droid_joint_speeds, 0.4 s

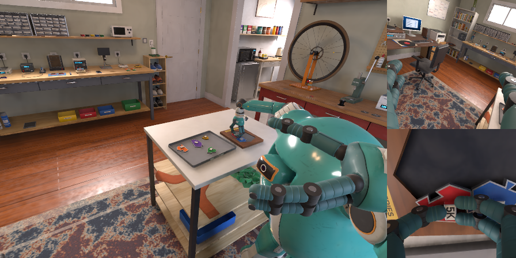R joints -41 61 45 86 -102 83 23, 88 -712 26, 2 1 -100, -54 84 0, 9, tips 0 -15 129, 12 12 131, -12 11 131. L joints 6 77 73 143 96 -66 138, 308 290 539, 90 -43 -7, -40 -88 24, 126, tips 0 75 145, 12 -74 147, -12 -74 147. Torso joints 478. Base. Camera 425 523 693, -3 -89 -45, -100 1 5

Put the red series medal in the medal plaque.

[0.01, -0.01, -0.03, 0.00, -0.01, -0.02, 0.01, 1.00, 0.000, 0.000, 0.000, 0.000, 0.000, 0.000, 0.000, 0.000, 0.000, 0.00, 0.00, 0.00, 0.00, 0.00, 0.00, 0.00, 0.00, 0.000, 0.000, 0.000, 0.000, 0.000, 0.000, 0.000, 0.000, 0.000, 0.000, 0.000, 0.000, 0.000]
